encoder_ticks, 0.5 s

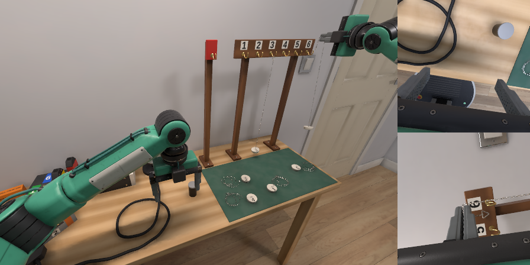R joints -14 103 39 80 76 -29 -68, 650 -710 523, 98 -22 -3, -3 1 -100, 2. L joints 77 1 -65 96 78 -115 89, 492 -97 132, 0 0 -100, 0 -100 0, 110. Torso joints 434. Camera 139 -34 528, 82 -30 -49, -34 -94 0
1886,3225,2491,2963,2913,1715,1269,2,2922,2062,1309,3136,2936,735,3059,110,434

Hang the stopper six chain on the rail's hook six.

1824,3264,2512,2905,2967,1753,1239,5,2922,2062,1309,3137,2935,735,3059,110,434
